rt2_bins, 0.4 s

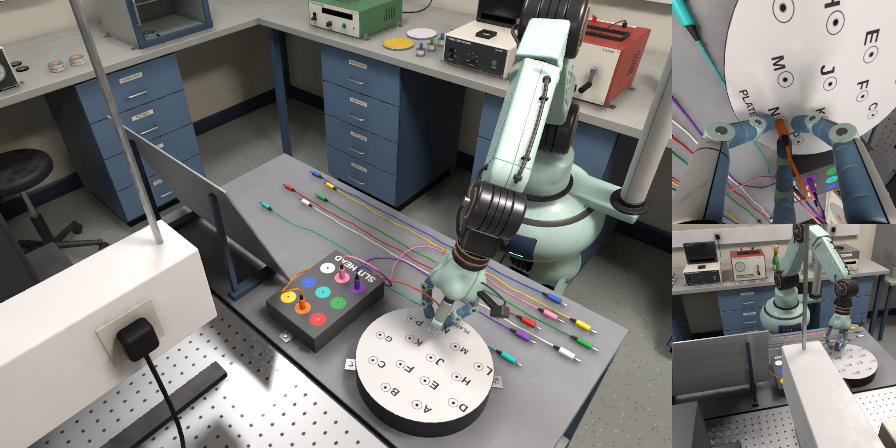R 520 98 65, 19 -17 -97, 73 -64 25, 21, tips 0 -20 146, 15 9 146, -15 9 146. Base. Camera 1043 399 766, -53 -57 -63, -70 71 -4

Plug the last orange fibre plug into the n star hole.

0 123 122 169 126 135 137 210 128 129 128 128 128 128 128 128 128 128 128 128
